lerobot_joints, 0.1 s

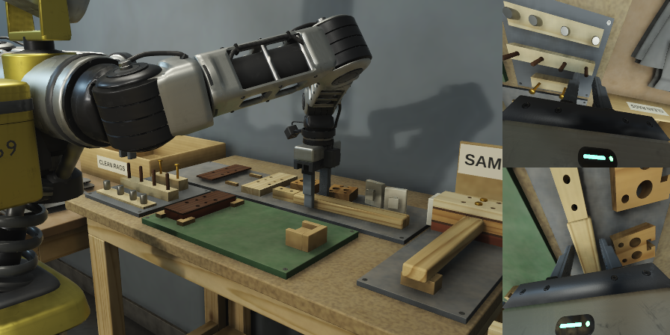R joints 105 24 -125 76 112 -67 131, 531 -163 888, 0 0 -100, 100 3 0, 48. L joints 110 69 -108 123 -84 87 -127, 358 275 954, 0 0 -100, 0 100 0, 24. Torso joints 387. Base. Camera -303 -725 1220, 72 65 -26, 67 -75 -1
{"right_j1.pos": 105.1, "right_j2.pos": 24.5, "right_j3.pos": -124.8, "right_j4.pos": 75.7, "right_j5.pos": 112.0, "right_j6.pos": -67.0, "right_j7.pos": 130.7, "right_grip.pos": 44, "left_j1.pos": 109.6, "left_j2.pos": 68.9, "left_j3.pos": -107.7, "left_j4.pos": 123.2, "left_j5.pos": -83.7, "left_j6.pos": 86.8, "left_j7.pos": -126.8, "left_grip.pos": 22, "t1.pos": 386.9, "forward.pos": 0.0, "left.pos": 0.0, "turn_left.pos": 0.0}

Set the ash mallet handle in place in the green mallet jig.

{"right_j1.pos": 104.7, "right_j2.pos": 24.5, "right_j3.pos": -124.9, "right_j4.pos": 75.7, "right_j5.pos": 111.7, "right_j6.pos": -66.6, "right_j7.pos": 130.8, "right_grip.pos": 44, "left_j1.pos": 109.6, "left_j2.pos": 68.9, "left_j3.pos": -107.7, "left_j4.pos": 123.2, "left_j5.pos": -83.8, "left_j6.pos": 86.8, "left_j7.pos": -126.8, "left_grip.pos": 22, "t1.pos": 386.9, "forward.pos": -0.1, "left.pos": 0.0, "turn_left.pos": 0.0}
